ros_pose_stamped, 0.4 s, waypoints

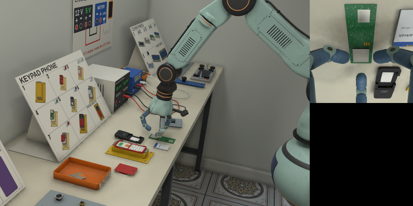R 513 29 21, 11 1 -99, 36 93 5, 40, tips 0 -28 132, 24 14 133, -24 14 133. Base. Camera 17 1185 654, 37 -85 -38, -90 -44 9
pose: {position: {x: 0.5127, y: 0.0285, z: 0.0214}, orientation: {x: 0.186, y: 0.981, z: 0.018, w: 0.054}}
gripper: {position: 0.0395}
thumb: {thumb_x: 0.0000, thumb_y: -0.0279, thumb_z: 0.1324}
index: {index_x: 0.0243, index_y: 0.0139, index_z: 0.1330}
middle: {middle_x: -0.0237, middle_y: 0.0137, middle_z: 0.1329}
base: {forward: 0.0000, left: 0.0000, turn_left: 0.000}

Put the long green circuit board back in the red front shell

pose: {position: {x: 0.5169, y: 0.0296, z: 0.0031}, orientation: {x: 0.186, y: 0.981, z: 0.018, w: 0.054}}
gripper: {position: 0.0392}
thumb: {thumb_x: 0.0000, thumb_y: -0.0280, thumb_z: 0.1324}
index: {index_x: 0.0242, index_y: 0.0138, index_z: 0.1331}
middle: {middle_x: -0.0236, middle_y: 0.0136, middle_z: 0.1330}
base: {forward: -0.0004, left: -0.0002, turn_left: 0.000}
